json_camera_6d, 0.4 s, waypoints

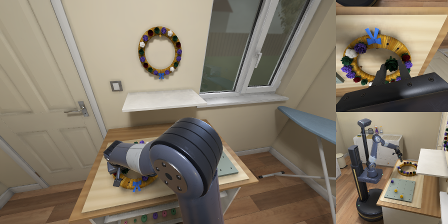R -227 300 588, -14 66 73, -90 22 -38, 34. Base. Head -10 30. Camera 691, 0 -87 -50
{"arm": {"position": [-0.227, 0.300, 0.588], "rotation": [0.415, 0.713, -0.565, -0.898, 0.223, -0.379], "gripper": 0.034}, "base": [0.000, 0.000, 0.000], "head": [-0.175, 0.524]}

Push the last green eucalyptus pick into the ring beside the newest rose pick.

{"arm": {"position": [-0.260, 0.323, 0.598], "rotation": [0.415, 0.715, -0.563, -0.897, 0.219, -0.383], "gripper": 0.001}, "base": [0.000, 0.000, 0.000], "head": [-0.175, 0.524]}
